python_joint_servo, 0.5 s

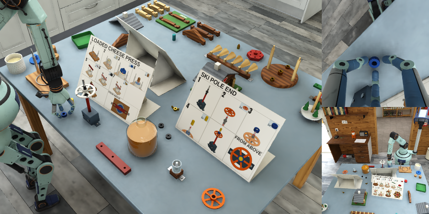R joints 37 34 137 53 6 -121, 238 -200 22, 0 1 -100, 86 52 1, 39, tips 0 -27 146, 24 13 147, -24 14 146. Torso joints 286. Base. Camera 41 -1421 1169, 37 61 -70, 85 -52 0
arm.servo_j([0.646, 0.594, 2.385, 0.930, 0.104, -2.114])
arm.gripper.move(0.039)
arm.move_thumb(0.000, -0.027, 0.146)
arm.move_index(0.024, 0.013, 0.147)
arm.move_middle(-0.024, 0.014, 0.146)
torso.move(0.286)
base.move(0.000, 0.000, 0.000)

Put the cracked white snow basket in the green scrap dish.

arm.servo_j([0.665, 0.308, 2.412, 0.232, 0.336, -1.495])
arm.move_index(0.024, 0.014, 0.147)
